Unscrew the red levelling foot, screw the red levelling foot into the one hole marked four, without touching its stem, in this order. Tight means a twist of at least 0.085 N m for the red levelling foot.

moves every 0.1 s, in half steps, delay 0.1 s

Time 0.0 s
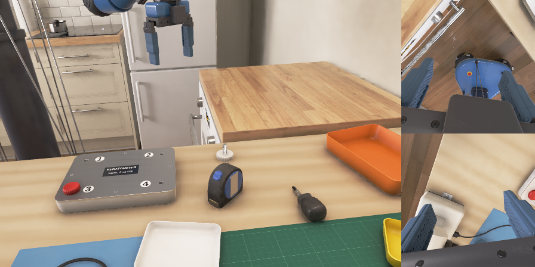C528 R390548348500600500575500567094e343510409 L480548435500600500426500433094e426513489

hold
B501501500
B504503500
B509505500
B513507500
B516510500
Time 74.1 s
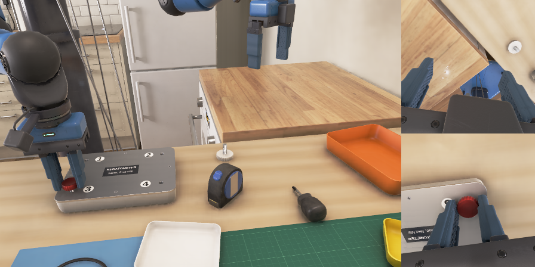C528 R436585360500600500403500475029e382526419 L537548418500600500426500433094e483513472

hold
hold
hold
R498500500500500500500
hold
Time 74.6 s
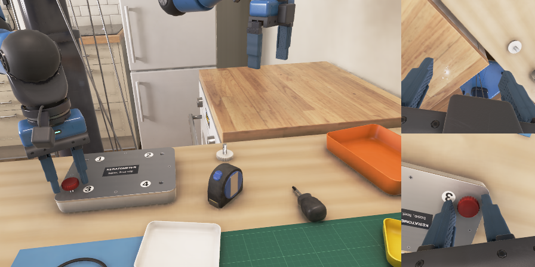C528 R436584360500600500414500450037e382526419 L537548419500600500426500433094e483513472

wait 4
R500500502
hold
hold
R498500500
hold
R500500500500508500500
R500500500500546500500
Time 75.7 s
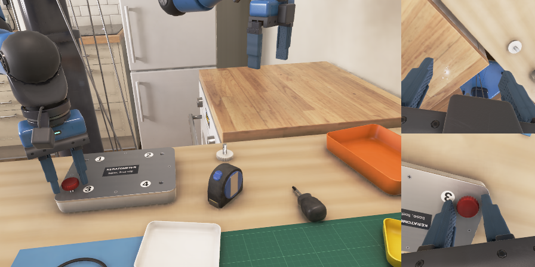C528 R436585360500600500414500450037e382526419 L537548419500600500426500433094e483513472

R500498500500586500500
R500498500500604500500
R500500500500608500500
R500500500500608500500
R498500502500608500500
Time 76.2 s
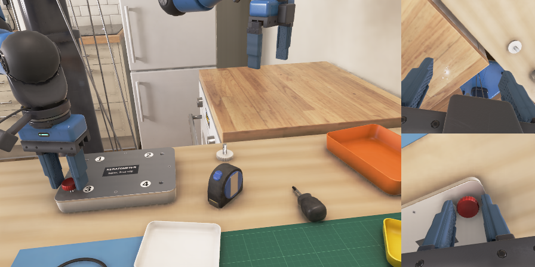C528 R436585360500600500403500524037e382526419 L537548419500600500426500433094e483513472

R498500502500608500500
R500498500500608500500
R500498500500608500500
R500500500500608500500
R500500500500608502500
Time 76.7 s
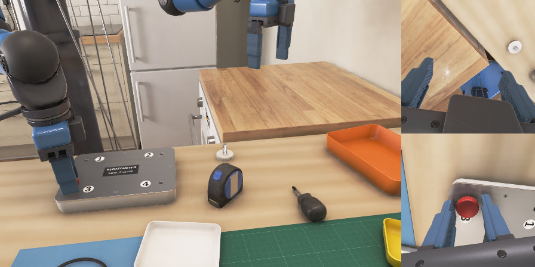C528 R436585360500600500472500596037e382526419 L537548419500600500426500433094e483513472

R500500500500608502500
R500500500500608500500
R500498500500606498500
R500498500500608500500
R498500500500608500500
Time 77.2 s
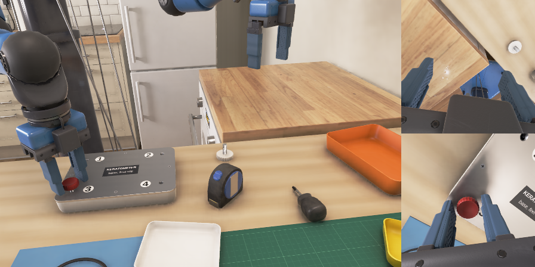C528 R436585360500600500569500573037e382526419 L537548419500600500426500433094e483513472

R500500500500608500500
R500500500500608500500
R500500502500606500500
R500498502500606500500
R500498500500608500500
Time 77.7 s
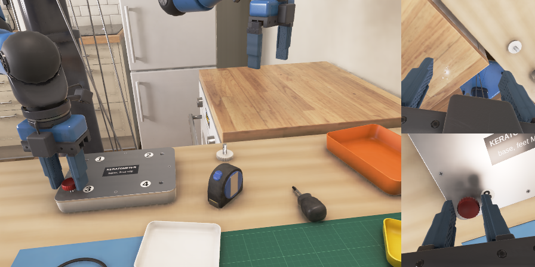C528 R436585360500600500597500477037e382526419 L537548419500600500426500433094e483513472

R500500500500608500500
R498500500500608500500
R500498500500608500500
R500500500500608500500
R500500500498608500495
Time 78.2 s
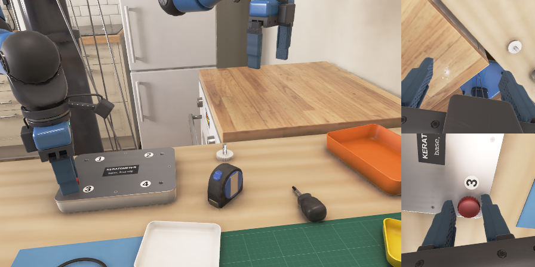C528 R436585360500600501529501404037e382526419 L537548419500600500426500433094e483513472

R500500500498608500500
R500498500500600500495
R498498500500562500500
hold
R500500502500502500495
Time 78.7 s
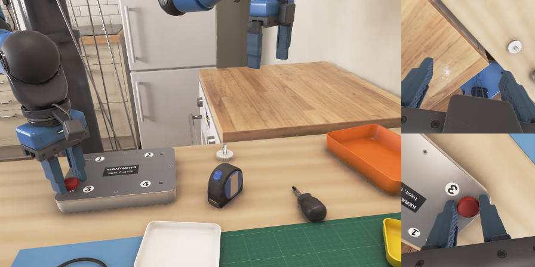C528 R436585360500600500444500417032e382526419 L537548419500600500426500433094e483513472

hold
R500500500500500500495
hold
R500500500500500500495
hold
R500500500500500500504
R500500500500492500500
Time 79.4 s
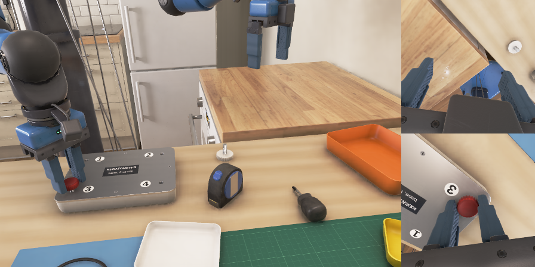C528 R436585360500600500443500418029e382526419 L537548419500600500426500433094e483513472

R500500500500454500500
R500500500500412500500
R500500502500396500500
R500500502500392500500
R500500502502392500500
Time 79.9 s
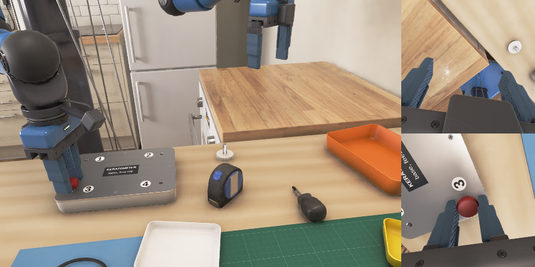C528 R436585360500600500495500400029e382526419 L537548419500600500426500433094e483513472

R500500502502392500500
R500500502500392500500
R500500502500392500500
R500500502502392500500
R501500504502392500500
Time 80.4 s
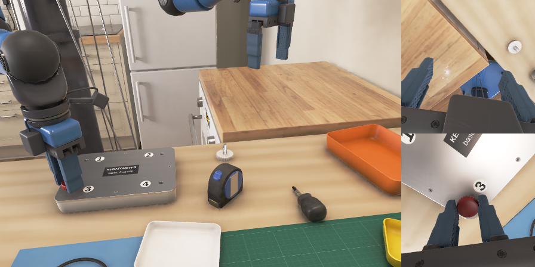C528 R436585360500600500584500446029e382526419 L537548418500600500426500433094e483513472

R499500504500392500500
R499500504500392500500
R499500504500392502500
R499500504500394502500
R498500502500394500500
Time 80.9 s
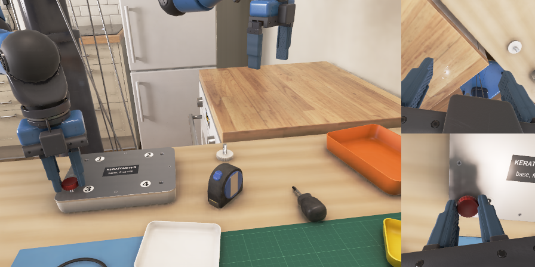C528 R436585360500600500589500546029e382526419 L537548418500600500426500433094e483513472

R498500502500392502500
R498500502500392502500
R496500503500392500500
R496500503500392500500
R496500503500392502500
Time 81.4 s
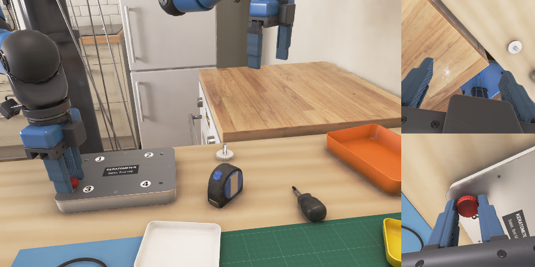C528 R436585360501600500506500600029e382526419 L537548419500600500426500433094e483513472

R498500502500392502500
R498500500500392502500
R498500500500392500500
R498500500500392500500
R498500500500392500500
